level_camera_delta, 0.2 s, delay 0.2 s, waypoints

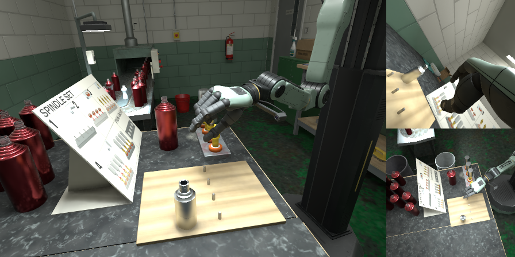R 13 236 503, -72 67 -20, -45 -66 -60, 37, tips 19 17 149, 19 95 150, 8 52 90, -13 48 79. Base. Camera 391, -2 41 91, 100 4 0

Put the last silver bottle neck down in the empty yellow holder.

R488506468450490488499t500501500i500499500m500500500r500500500 B501500500
